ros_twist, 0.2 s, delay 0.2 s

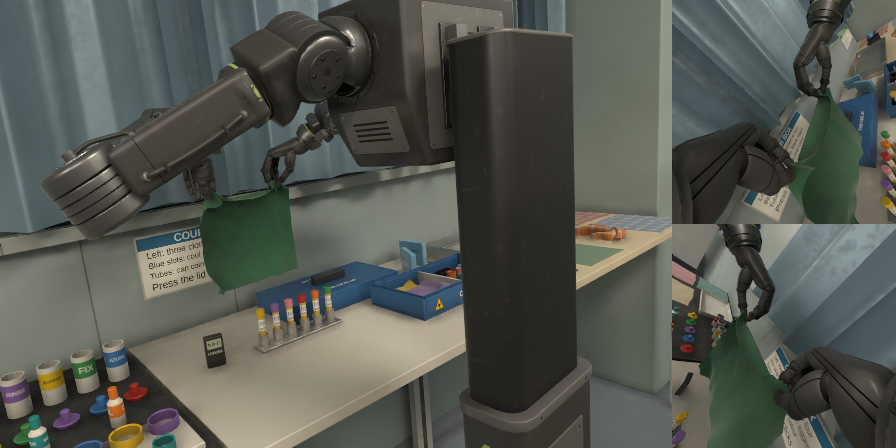R 490 2 366, 21 19 -96, 70 66 29, 0, tips 14 39 101, 18 50 105, 3 52 105, -11 46 102, -23 47 92. L 489 173 366, 21 -19 -96, -71 65 -28, 0, tips 13 -36 103, 17 -48 105, 3 -47 106, -10 -42 102, -23 -44 92. Base. Camera -464 632 473, 76 -63 -19, -65 -75 -10

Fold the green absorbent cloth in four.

right_twist: {linear: {x: -0.081, y: -0.078, z: -0.008}, angular: {x: -0.05, y: 0.07, z: 0.00}}
right_gripper: {position: 0.000}
right_thumb: {thumb_x: 0.000, thumb_y: 0.000, thumb_z: 0.000}
right_index: {index_x: 0.000, index_y: 0.000, index_z: 0.000}
right_middle: {middle_x: 0.000, middle_y: 0.000, middle_z: 0.000}
right_ring: {ring_x: 0.000, ring_y: 0.000, ring_z: 0.000}
right_little: {little_x: 0.000, little_y: 0.000, little_z: 0.000}
left_twist: {linear: {x: -0.079, y: -0.078, z: -0.010}, angular: {x: 0.00, y: 0.05, z: -0.01}}
left_gripper: {position: 0.000}
left_thumb: {thumb_x: 0.006, thumb_y: -0.017, thumb_z: -0.015}
left_index: {index_x: -0.004, index_y: 0.014, index_z: -0.009}
left_middle: {middle_x: -0.002, middle_y: 0.010, middle_z: -0.005}
left_ring: {ring_x: 0.000, ring_y: 0.000, ring_z: 0.000}
left_little: {little_x: 0.001, little_y: 0.006, little_z: 0.000}
cmd_vel: {linear: {x: 0.000, y: 0.000}, angular: {z: 0.00}}
